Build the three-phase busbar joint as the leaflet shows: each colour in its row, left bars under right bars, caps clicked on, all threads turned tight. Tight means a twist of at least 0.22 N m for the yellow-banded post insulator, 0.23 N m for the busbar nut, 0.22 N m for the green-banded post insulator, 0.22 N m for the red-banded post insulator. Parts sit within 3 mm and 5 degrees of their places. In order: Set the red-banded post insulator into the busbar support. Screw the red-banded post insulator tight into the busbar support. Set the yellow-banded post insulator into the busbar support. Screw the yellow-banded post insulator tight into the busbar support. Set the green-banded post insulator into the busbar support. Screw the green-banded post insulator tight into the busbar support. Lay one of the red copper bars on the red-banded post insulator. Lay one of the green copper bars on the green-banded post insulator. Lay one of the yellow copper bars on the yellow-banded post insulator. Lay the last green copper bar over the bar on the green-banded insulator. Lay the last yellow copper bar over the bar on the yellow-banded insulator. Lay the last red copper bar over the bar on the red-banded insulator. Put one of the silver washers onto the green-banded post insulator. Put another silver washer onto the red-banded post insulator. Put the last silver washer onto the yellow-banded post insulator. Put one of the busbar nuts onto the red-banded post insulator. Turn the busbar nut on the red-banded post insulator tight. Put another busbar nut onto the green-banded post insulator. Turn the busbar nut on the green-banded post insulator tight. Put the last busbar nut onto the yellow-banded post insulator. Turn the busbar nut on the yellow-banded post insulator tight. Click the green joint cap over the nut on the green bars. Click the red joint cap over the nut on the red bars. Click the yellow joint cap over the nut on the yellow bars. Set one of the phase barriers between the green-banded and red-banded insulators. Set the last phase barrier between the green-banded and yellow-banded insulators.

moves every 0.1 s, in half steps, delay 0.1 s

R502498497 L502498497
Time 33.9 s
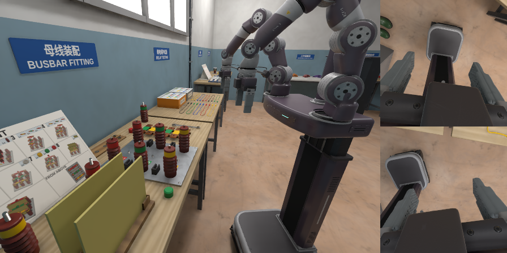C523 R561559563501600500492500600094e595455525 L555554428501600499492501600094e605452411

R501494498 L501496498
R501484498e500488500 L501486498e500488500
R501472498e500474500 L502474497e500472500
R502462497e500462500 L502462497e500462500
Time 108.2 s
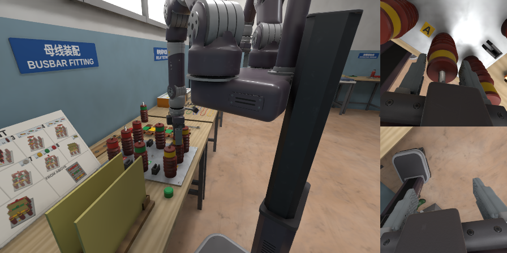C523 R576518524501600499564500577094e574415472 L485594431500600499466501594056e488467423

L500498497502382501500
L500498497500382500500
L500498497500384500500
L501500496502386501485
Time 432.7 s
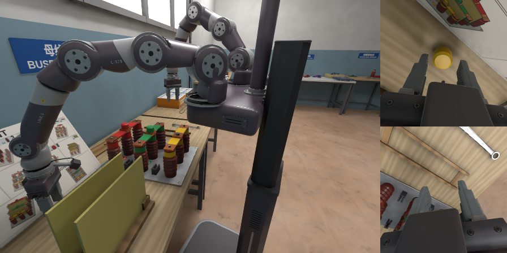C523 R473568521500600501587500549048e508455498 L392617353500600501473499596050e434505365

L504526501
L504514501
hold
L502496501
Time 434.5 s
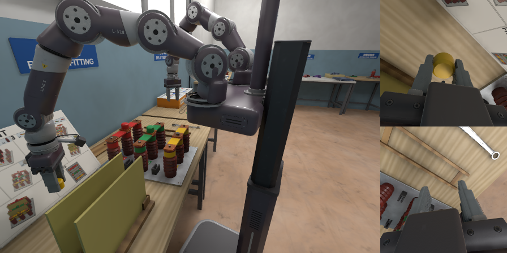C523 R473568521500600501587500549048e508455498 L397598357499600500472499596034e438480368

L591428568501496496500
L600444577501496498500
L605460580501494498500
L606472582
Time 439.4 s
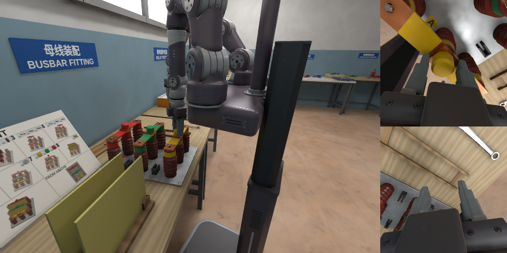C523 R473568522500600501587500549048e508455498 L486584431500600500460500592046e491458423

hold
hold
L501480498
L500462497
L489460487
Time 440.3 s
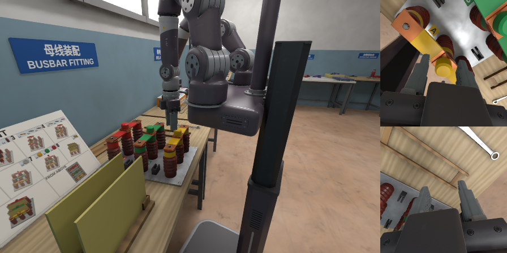C523 R474568522500600500587500549048e508455498 L477574424501600501457500590046e485448418

L398484419499472502497
L418490429499474502500
L442494443499480502500e445496463
L455496453498482503500e465498467
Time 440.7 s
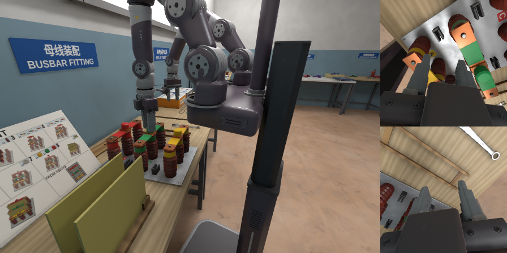C523 R473569521500600501587500549048e508455498 L457570409502600501442500581043e469444405

L456494451498482503500
L451490425499476502500
L442482396500468500497
L450478375499464502500
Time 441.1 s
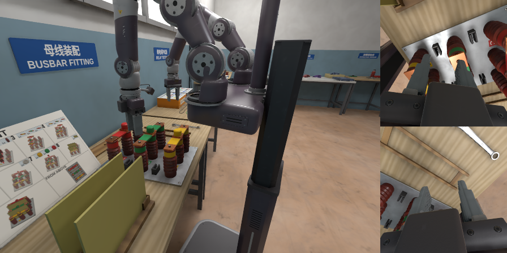C523 R473569522500600500587500549048e507455498 L446568396501600501429500571043e464443395

L469476365497464500500
L493474362497464500500
L509474361497464500500
L523474366497466500500
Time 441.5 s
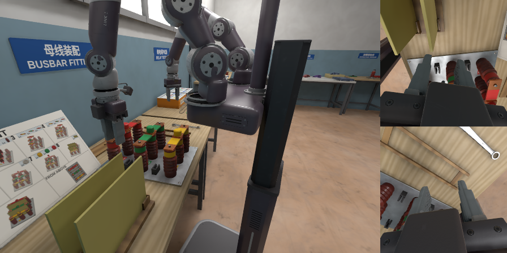C523 R473568521500600501587500549048e507455498 L441563368500600502413499550040e466441376

L533474369497468500500
L540478373496474499500
L543480383496480499500
L538484409496488499500
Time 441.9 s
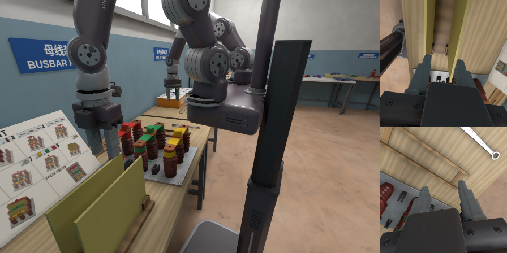C523 R473568521500600500587500549048e507455499 L447559344500600502405499532040e474439360

L529488439
L517492470
L508496489498500499500
hold
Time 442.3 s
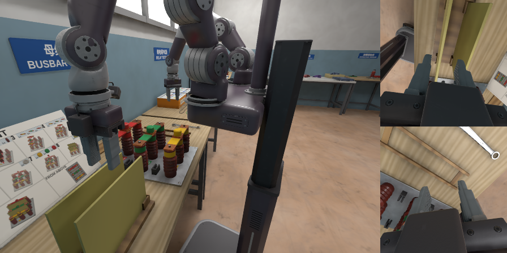C523 R473568521500600501587500549048e507455499 L453557330500600501404500527040e479439354

hold
hold
hold
hold
L504496501
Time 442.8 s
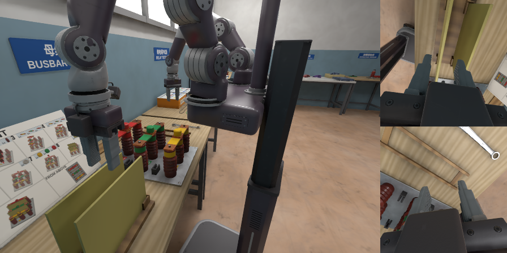C523 R473568521500600501587500549048e507455498 L453557330500600500404500527040e479439354

hold
L503498502
hold
hold
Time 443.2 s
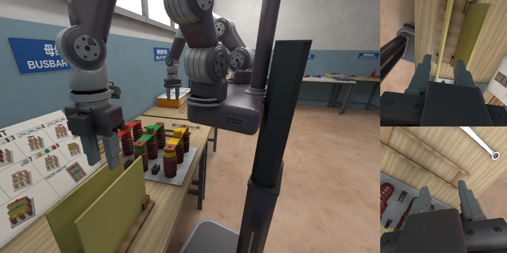C523 R473568521500600501587500549048e507455498 L453557330500600500404500527040e479439354

L507516507
L508534516
L511552523500498500500
L512562524
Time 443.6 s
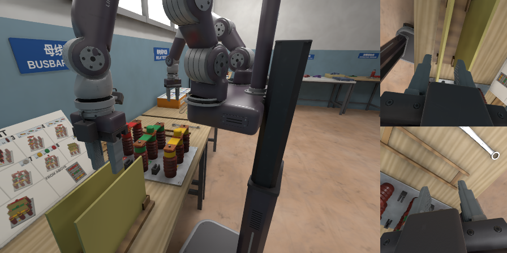C523 R473568521500600501587500549048e507455498 L454562332500600500404500527040e477441353

L510558517
L506548509
L505538504
L504530501
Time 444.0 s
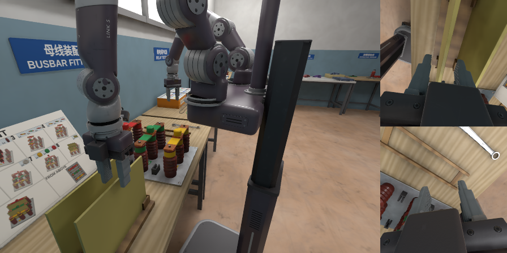C523 R473568521500600501587500549048e507455498 L455574335501600501403501526040e470448348

L503516500
L502504501
hold
L503498500499500502460
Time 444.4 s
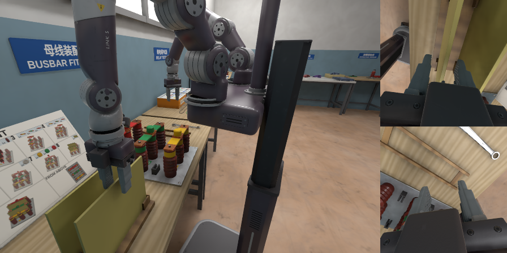C523 R473568521500600501587500549048e507455498 L455578335501600501403500526040e467452346

hold
hold
hold
hold
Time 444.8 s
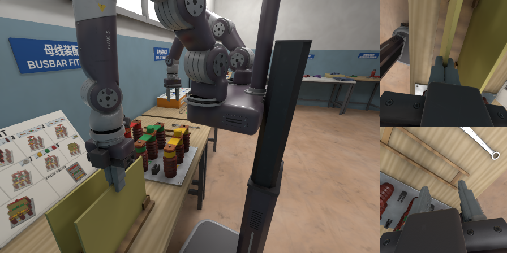C523 R473568521500600501587500549048e507455498 L455578335500600500403500526005e467452346

hold
L503478502
L503458502
L503440500
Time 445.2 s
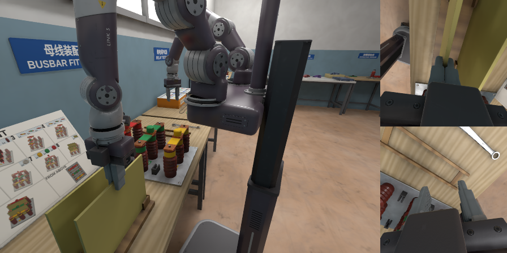C523 R473568521500600501587500549048e507455499 L455575335500600500403500526005e468451347

L503426502
L501404508
L499386519
L496380536
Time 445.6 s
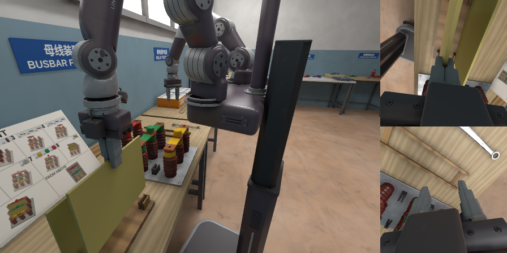C523 R473568521500600501587500549048e507455499 L455558336501600501403500526005e477440355

L493382554
L489394576
L487408594
L485428610502500501500
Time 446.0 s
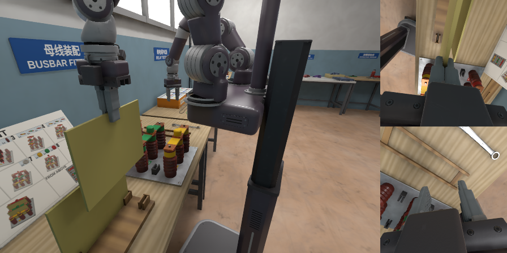C523 R473568521500600501587500549048e507455498 L453534350501600500403501526005e493429373

L483446619
L482462625
L482474628
L481484629
